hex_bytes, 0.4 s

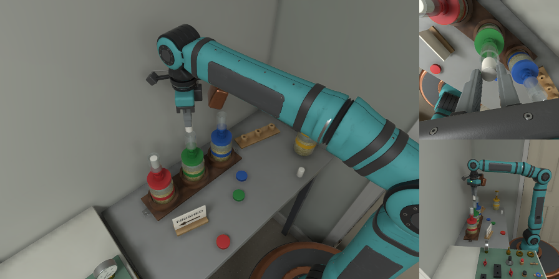R -72 513 557, 0 100 0, -6 0 100, 21. Camera 1595, -1 73 68, 100 2 0

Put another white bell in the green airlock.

7F67F78B0800800800D4E
